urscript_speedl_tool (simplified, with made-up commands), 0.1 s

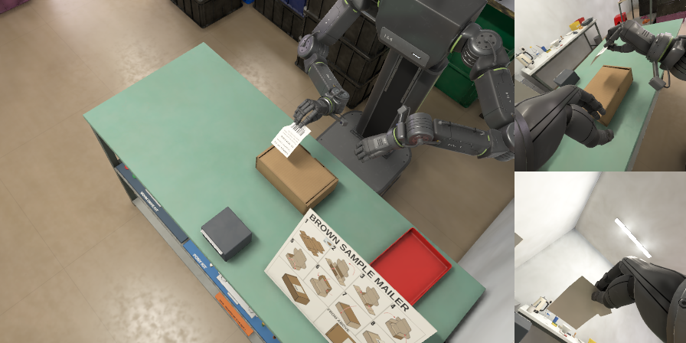R 181 1068 757, -73 26 -63, -20 -97 -17, 0, tips 12 36 104, 18 44 106, 3 44 105, -10 38 101, -23 40 92. L 386 1087 683, 2 96 26, 98 -7 18, 26, tips 13 -20 104, 18 -59 105, 3 -59 105, -11 -59 102, -23 -61 92. Base. Camera 2084, 4 88 48, 100 -4 0

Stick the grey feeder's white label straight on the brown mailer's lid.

right: speedl(in_tool([0.000, 0.000, 0.000, 0.00, 0.00, 0.00]), a=5)
right: rq_move(255)
right: set_thumb([0.000, 0.000, 0.000])
right: set_index([0.001, -0.014, -0.007])
right: set_middle([0.000, 0.000, 0.000])
right: set_ring([0.000, 0.000, 0.000])
right: set_little([0.000, 0.000, 0.000])
left: speedl(in_tool([0.000, 0.000, 0.000, 0.00, 0.00, 0.00]), a=5)
left: rq_move(172)
left: set_thumb([0.000, 0.000, 0.000])
left: set_index([0.000, 0.000, 0.000])
left: set_middle([0.000, 0.000, 0.000])
left: set_ring([0.000, 0.000, 0.000])
left: set_little([0.000, 0.000, 0.000])
set_base([0.000, -0.004, 0.00])
